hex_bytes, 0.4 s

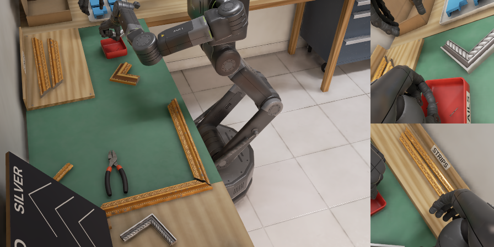R -428 967 1807, 0 100 0, -73 0 -68, 60, tips 15 9 124, 20 84 126, 4 84 125, -13 85 122, -27 87 109. L -334 1054 1681, 0 100 0, 80 0 -60, 0, tips 18 -39 106, 19 -50 107, 7 -44 65, -10 -42 57, -21 -42 52. Base. Camera 1109, 0 69 73, 100 0 0

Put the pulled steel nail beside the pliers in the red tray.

8008008008008008005E680080080080080080080080080080080080080080080084A8189E0800800800FE8800800800800800800800800800800800800800800800800800800
